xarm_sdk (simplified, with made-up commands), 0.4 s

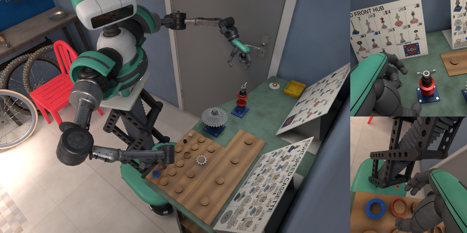R 247 -288 57, -1 1 -100, -67 74 1, 54, tips 15 12 125, 24 81 126, 6 81 125, -10 40 66, -22 39 60. L 526 213 252, -8 -42 -90, -98 19 -1, 40, tips 15 -9 117, 15 -85 118, 6 -43 75, -9 -40 66, -21 -39 60. Base. Camera 567 -792 995, -26 62 -74, 95 28 -10
right.set_servo_cartesian([247.0, -287.7, 56.7, 179.2, 0.0, -137.8])
right.set_gripper_position(475)
right.move_thumb(15.0, 12.4, 124.6)
right.move_index(23.5, 81.2, 125.6)
right.move_middle(6.0, 80.9, 125.3)
right.move_ring(-9.5, 40.0, 66.1)
right.move_little(-21.6, 39.0, 59.7)
left.set_servo_cartesian([525.6, 213.1, 252.0, -179.5, -25.4, -101.4])
left.set_gripper_position(358)
left.move_thumb(15.3, -8.5, 117.0)
left.move_index(14.7, -84.6, 118.5)
left.move_middle(6.4, -43.4, 74.7)
left.move_ring(-9.5, -40.4, 65.5)
left.move_little(-20.9, -38.9, 59.7)
base.move(0.0, 0.0, 0.0)

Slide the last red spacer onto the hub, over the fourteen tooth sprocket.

right.set_servo_cartesian([248.1, -288.2, 42.1, 179.2, 0.0, -137.8])
right.set_gripper_position(474)
right.move_thumb(14.9, 12.3, 124.5)
right.move_index(23.7, 81.1, 125.6)
right.move_middle(6.0, 80.8, 125.4)
right.move_ring(-9.6, 40.4, 65.9)
right.move_little(-21.0, 39.0, 59.5)
left.set_servo_cartesian([525.3, 213.1, 251.0, -179.6, -25.4, -101.4])
left.set_gripper_position(356)
left.move_thumb(15.8, -9.0, 117.0)
left.move_index(15.1, -84.1, 118.0)
left.move_middle(6.4, -43.4, 74.6)
left.move_ring(-9.5, -40.4, 64.6)
left.move_little(-20.7, -38.8, 59.7)
